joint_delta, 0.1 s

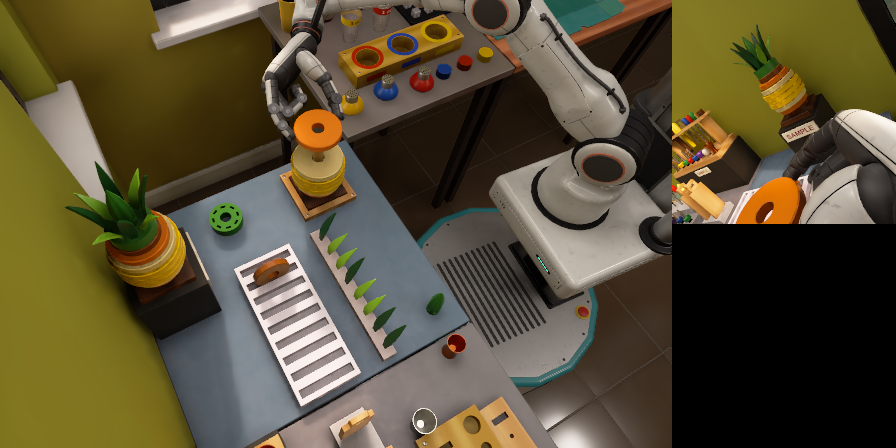R joints 55 50 70 21 127 -91, 555 -289 217, -9 95 -31, 100 10 0, 57, tips 21 14 177, 21 120 178, 9 64 89, -14 61 79, -31 59 72. Torso joints 461. Base. Camera 793 313 982, -22 -43 -88, -92 39 4

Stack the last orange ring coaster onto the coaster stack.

R501517503504492489485t501522498i502478498m500500500r499500500l501500501
